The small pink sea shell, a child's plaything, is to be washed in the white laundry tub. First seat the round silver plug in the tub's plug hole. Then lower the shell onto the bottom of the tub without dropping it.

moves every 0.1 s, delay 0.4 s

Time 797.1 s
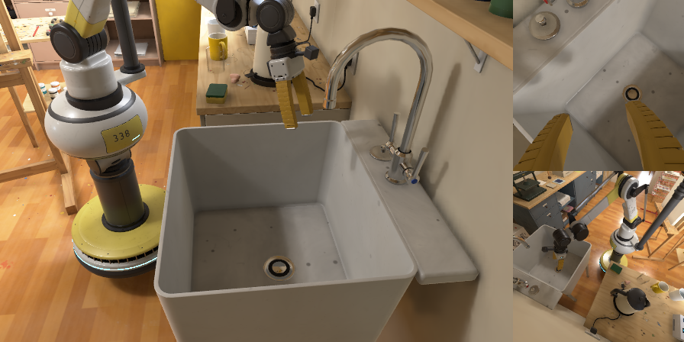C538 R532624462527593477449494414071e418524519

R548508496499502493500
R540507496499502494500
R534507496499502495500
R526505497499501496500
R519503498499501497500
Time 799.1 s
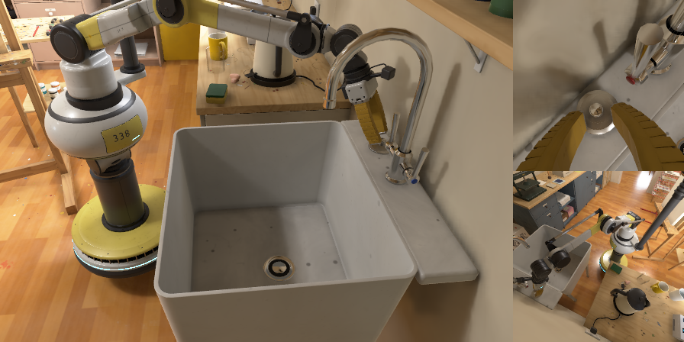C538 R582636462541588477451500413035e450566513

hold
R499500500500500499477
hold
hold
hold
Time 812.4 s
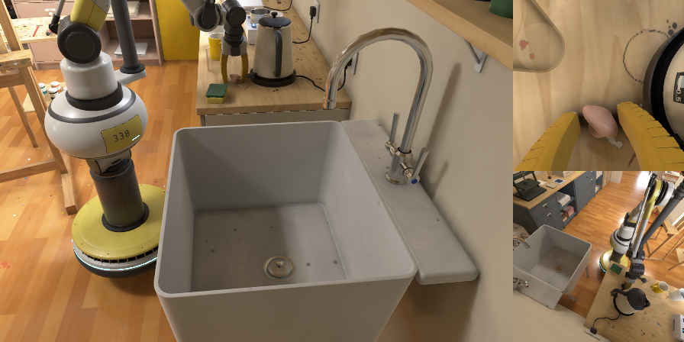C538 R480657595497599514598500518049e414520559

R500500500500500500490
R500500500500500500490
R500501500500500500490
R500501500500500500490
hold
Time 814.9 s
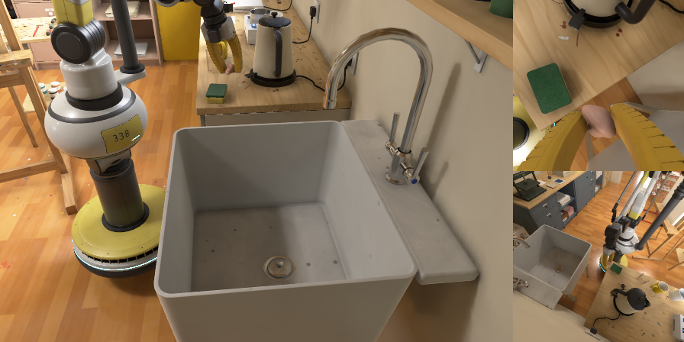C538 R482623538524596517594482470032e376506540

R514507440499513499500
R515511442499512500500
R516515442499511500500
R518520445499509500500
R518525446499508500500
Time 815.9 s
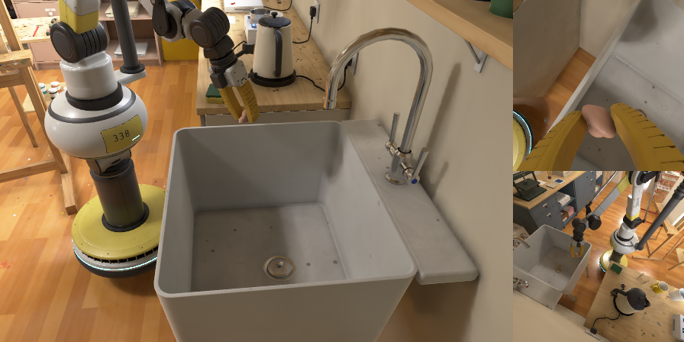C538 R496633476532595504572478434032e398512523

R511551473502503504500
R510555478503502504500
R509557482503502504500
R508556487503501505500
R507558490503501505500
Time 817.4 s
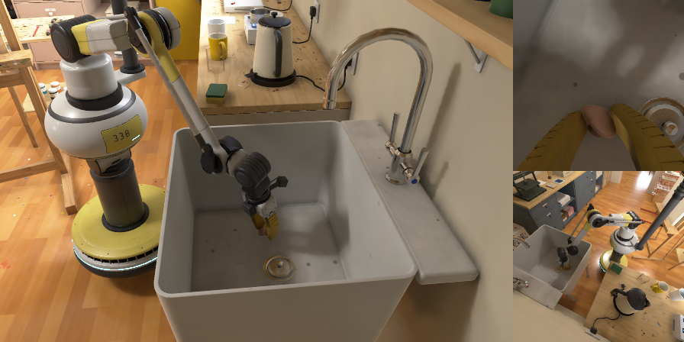C538 R509711448515598513566499425032e439576486

hold
R500501500
R500503500
R500505500
R500505500
R500505500
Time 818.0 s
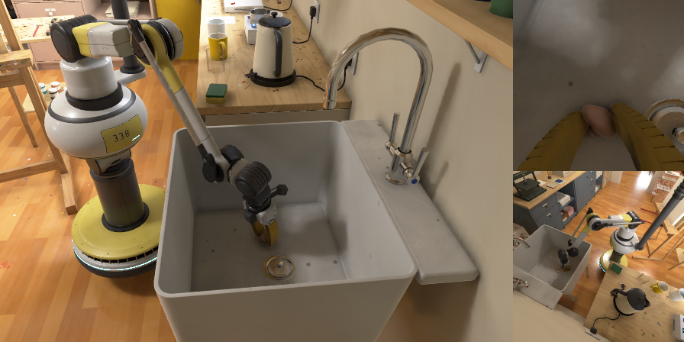C538 R509717448515598513566500425032e440582485

R500505500
R500500500
hold
hold
hold
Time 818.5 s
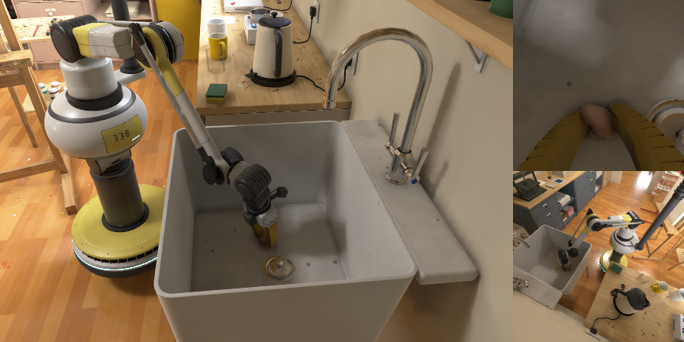C538 R509719448515598513566500425032e441584485

R500500500
hold
R500500500500500500524
hold
hold
hold
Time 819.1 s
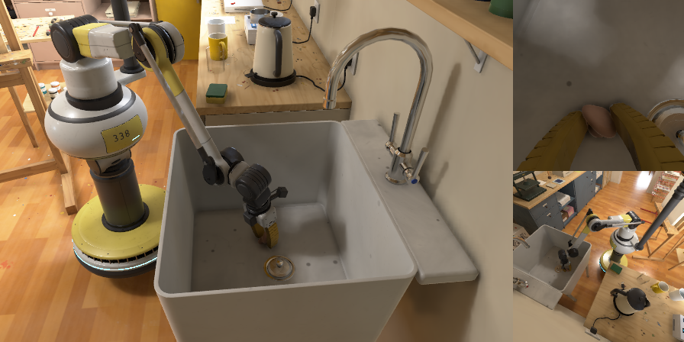C538 R509719448515598513566500425032e441584485

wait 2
R500499500
R499491499
R497479497
R495466495500504500500
R495458493500510500500
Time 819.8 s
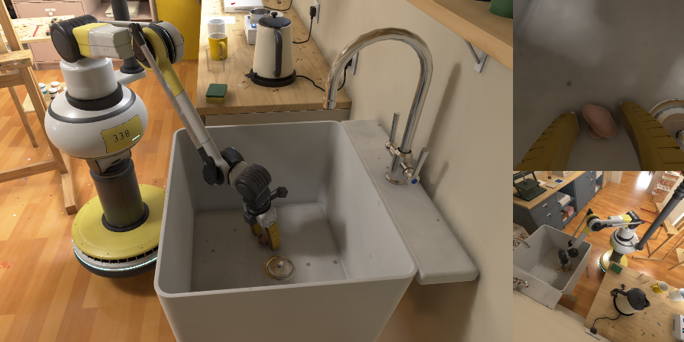C538 R509719448515598513566500425056e441584485

R497454492499517500500
R499453491498522500500
R500455491498524500500
R500457490498525499500
R500457490498526498500
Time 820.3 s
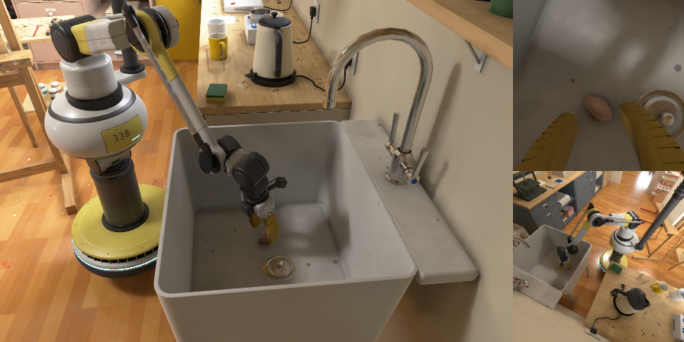C538 R507706446515598512561500421056e438573485

R500456491498526498500
R500456491499525497500
R501458491499525497500
R501457491499525496500
R501456492499525495500
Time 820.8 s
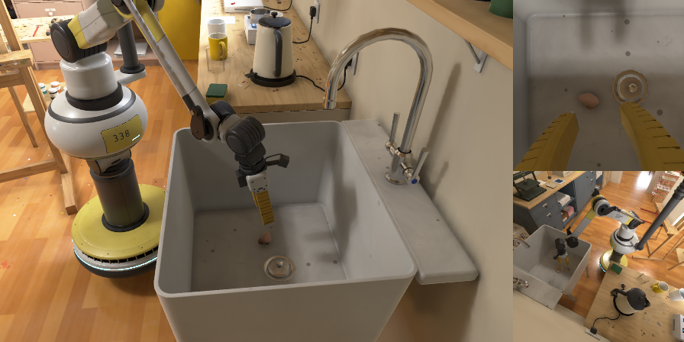C538 R507682441519598501522497402056e431552491

R501457491499524494500
R501461492499522495500
R501465492499520495500
R501470494500517495500
R501476495500513495500
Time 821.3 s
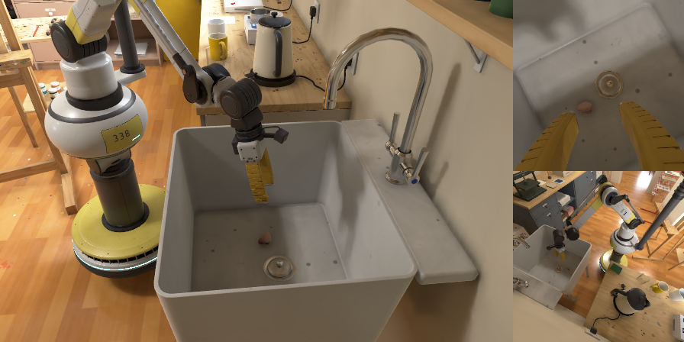C538 R507658436523597490475496403056e422537498

R501480496499511496500
R501487497499507498500
hold
hold
hold
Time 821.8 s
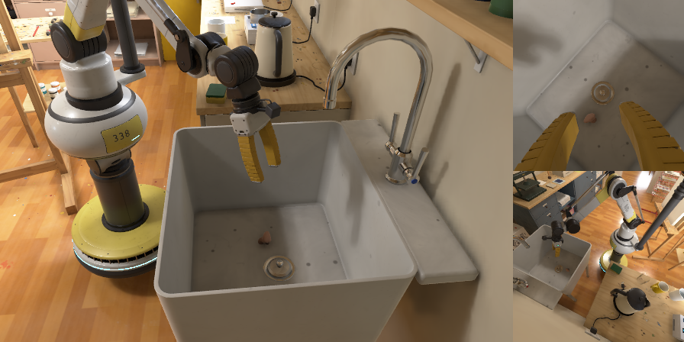C538 R508640432526595481444499417056e416528503

hold
R500500500
hold
hold
hold
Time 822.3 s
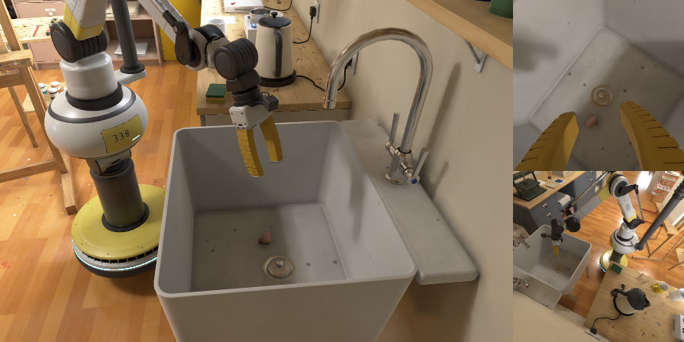C538 R508637432527594479439500421056e415527504

hold
hold
hold
hold
hold
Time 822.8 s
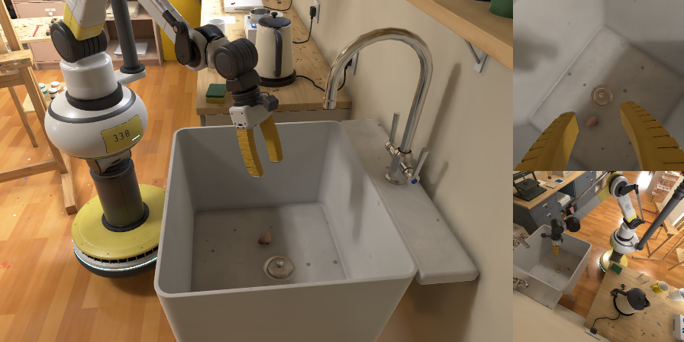C538 R508637432527594479439500421056e415527504

done
